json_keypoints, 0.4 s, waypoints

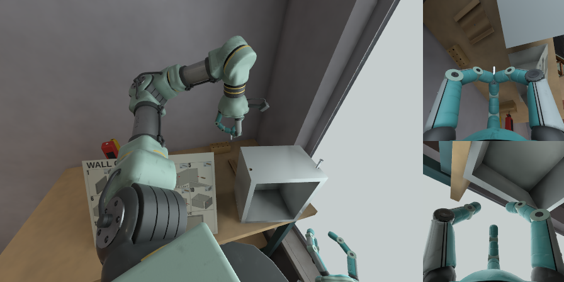R 444 42 883, 66 75 5, -2 -4 100, 50, tips 0 -33 147, 28 16 147, -28 16 146. L 366 396 1102, 12 9 -99, -28 -95 -12, 2, tips 0 9 131, 7 -4 131, -9 -4 131. Base. Head 57 36. Camera 72 75 1378, 44 68 -59, 84 -55 0
{"right": {"points": [365.2, -48.0, 877.6, 444.7, 43.8, 848.6, 443.1, 40.8, 918.1], "thumb": [0.0, -33.2, 146.5], "index": [28.2, 16.5, 146.8], "middle": [-28.1, 16.5, 146.5]}, "left": {"points": [352.5, 385.9, 1220.7, 363.3, 385.7, 1100.7, 369.6, 406.7, 1103.2], "thumb": [0.0, 9.2, 130.9], "index": [7.2, -4.1, 131.2], "middle": [-8.8, -4.1, 130.8]}, "base": [0.0, 0.0, 0.000], "head": [0.994, 0.626]}

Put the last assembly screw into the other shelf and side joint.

{"right": {"points": [365.2, -49.1, 878.3, 444.5, 42.8, 848.7, 443.3, 39.8, 918.4], "thumb": [0.0, -33.1, 146.8], "index": [28.2, 16.4, 146.7], "middle": [-27.7, 17.1, 146.3]}, "left": {"points": [330.7, 276.0, 1255.0, 330.4, 268.8, 1134.8, 337.1, 287.6, 1135.3], "thumb": [0.0, 5.7, 128.8], "index": [1.9, -1.2, 127.8], "middle": [-3.6, -0.6, 126.9]}, "base": [0.2, -0.1, 0.000], "head": [0.992, 0.626]}
